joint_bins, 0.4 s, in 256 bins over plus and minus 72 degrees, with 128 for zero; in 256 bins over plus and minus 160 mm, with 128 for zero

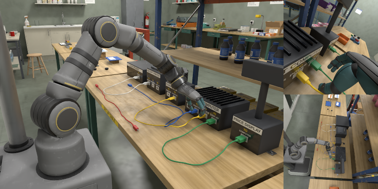R joints -24 32 -9 91 135 -57 -50, 570 27 80, 31 -1 -95, 12 -99 5, 41, tips 13 13 104, 18 66 105, 3 66 105. Torso joints 513. Base. Camera 27 -592 444, 41 84 -35, 90 -44 0

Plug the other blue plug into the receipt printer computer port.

127 117 134 143 115 152 115 130 128 128 128 128 128 128 128 128 128 128 128 128 128
